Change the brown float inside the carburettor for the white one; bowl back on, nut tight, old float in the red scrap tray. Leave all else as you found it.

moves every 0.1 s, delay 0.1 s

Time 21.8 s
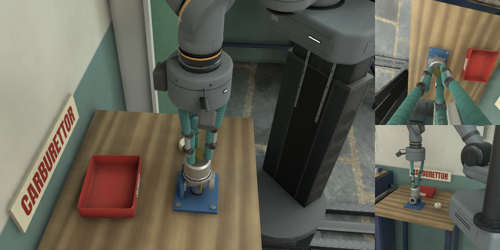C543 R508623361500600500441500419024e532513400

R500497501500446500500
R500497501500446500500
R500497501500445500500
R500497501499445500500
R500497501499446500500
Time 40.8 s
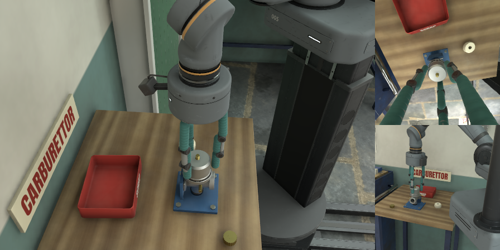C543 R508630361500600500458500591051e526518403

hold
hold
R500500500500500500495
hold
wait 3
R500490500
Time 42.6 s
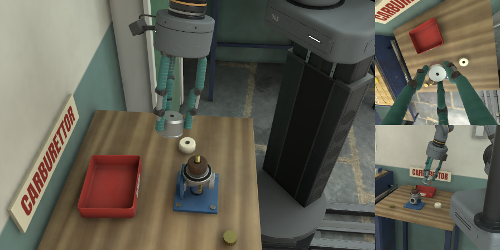C543 R492619380483595474467520592050e526505433

R472527535504508500500
R477529531508507496500
R483529524512506492500
R488531519514505489500
R491533514513504490500
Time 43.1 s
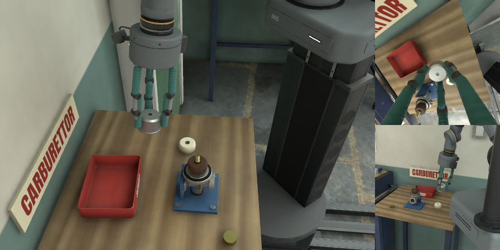C543 R481635396492599491480507598050e511514429

R495533508508503493500
R498531504505502496500
R500522502
R501513500
R501505500
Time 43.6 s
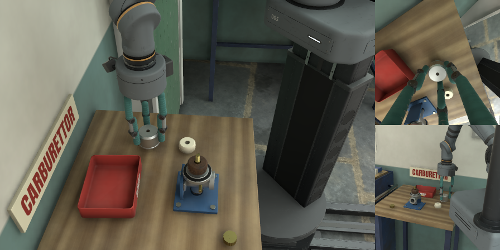C543 R480648398500600500483500599050e503525422

hold
hold
R500502500500500500511
hold
hold
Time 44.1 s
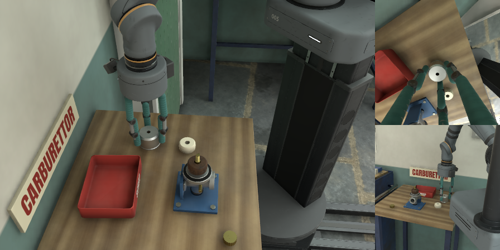C543 R480649399500600500483500599052e503526421

hold
hold
hold
R500495499
R500487499
R500479500
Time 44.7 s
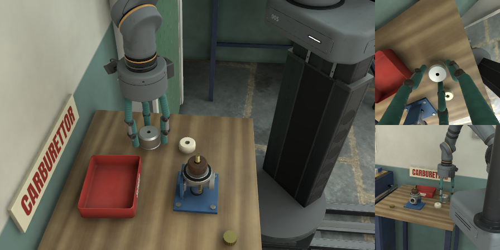C543 R480648398500600500483500599062e504524422

R500474500498500501500
R503472496495500504493
R507473490492500508500
R510475484489500509500
R513478480487500509500
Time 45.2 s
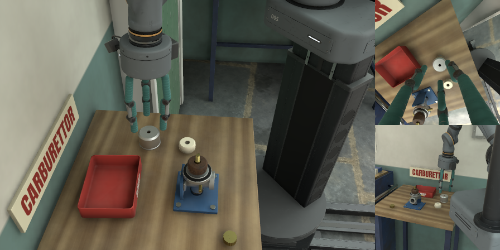C543 R481635396493599493483506598055e511515428

R516479475488500507500
R521480470491499504500
R525481466494499500500
R528483463497499497500
R528487465502499494500
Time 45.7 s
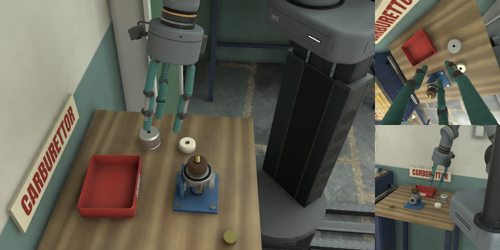C543 R493622379483595474481523595055e526506429

R525492471508500492500
R522496475513500491500
R520499476515500492500
R518505480513500494500
R513512487510500496500
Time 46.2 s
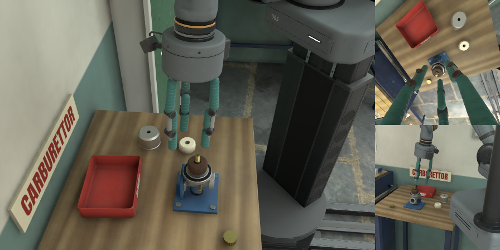C543 R505619364497600492483507598055e528512411

R507518494506500498500
R502525498502500499500
R500525500
R500518501
R500510500
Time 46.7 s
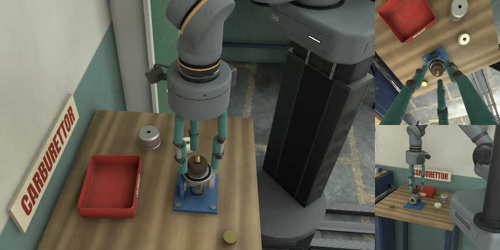C543 R507630361500600500483500599055e526519402

R500504500
hold
hold
R500500500500500500481
hold
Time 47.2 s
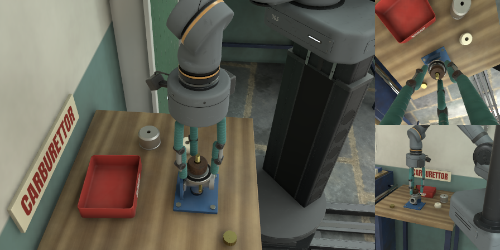C543 R507632361500600500483500599054e526519402

hold
hold
hold
hold
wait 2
R500491500
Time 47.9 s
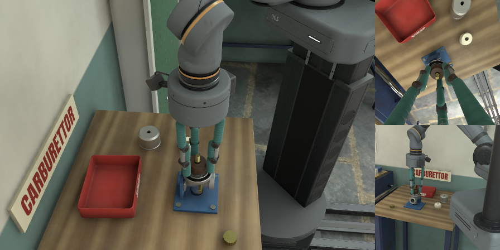C543 R507632361500600500483500599037e526519402

R500481500
R500475500500500500497
R500473500
R497476500499500501500
R493482500496501502500
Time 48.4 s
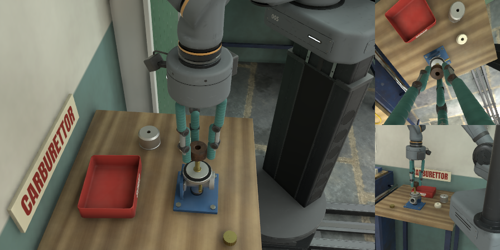C543 R507620361500600499483501599037e528515406

R484491501492503503500
R476499501488505505500
R472505501487506506500
R473508500487507506500
R472510501489508505500
